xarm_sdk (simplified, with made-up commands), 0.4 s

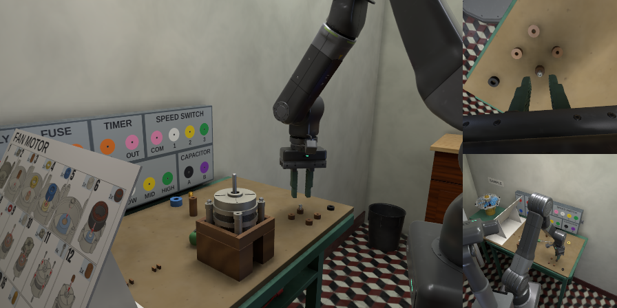R 420 -202 74, 0 0 -100, 87 49 0, 26. Base. Camera 243 608 381, 41 -88 -24, -91 -42 -1
arm.set_servo_cartesian([420.4, -201.6, 73.5, -179.9, -0.1, 119.2])
arm.set_gripper_position(199)
base.move(0.0, 0.0, 0.0)

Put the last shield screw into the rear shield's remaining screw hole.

arm.set_servo_cartesian([418.7, -197.6, 53.6, -179.9, -0.1, 119.7])
base.move(0.0, -0.1, 0.0)
